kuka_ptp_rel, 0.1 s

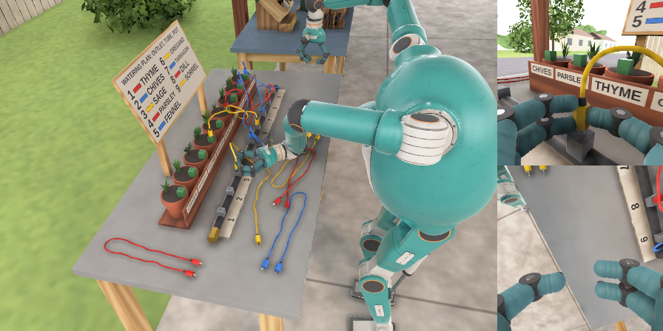R joints 63 105 -43 112 108 -90 49, 369 -424 224, 1 2 -100, 94 -35 0, 26, tips 0 -23 130, 12 21 131, -12 21 131. L joints 103 -3 -134 71 -131 105 62, 565 70 73, 81 59 0, 59 -81 1, 7, tips 0 14 129, 12 -10 131, -12 -10 130. Torso joints 471. Base. Camera 195 1022 933, 25 -72 -65, -96 -25 -8

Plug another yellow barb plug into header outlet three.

R: PTP_REL {A1 0.06, A2 -0.14, A3 0.01, A4 -0.10, A5 -0.07, A6 -0.11, A7 0.03}
R: GRIP(26.2)
L: PTP_REL {A1 -0.87, A2 -0.42, A3 -0.39, A4 -1.18, A5 -0.26, A6 -0.35, A7 -0.11}
L: GRIP(0.0)
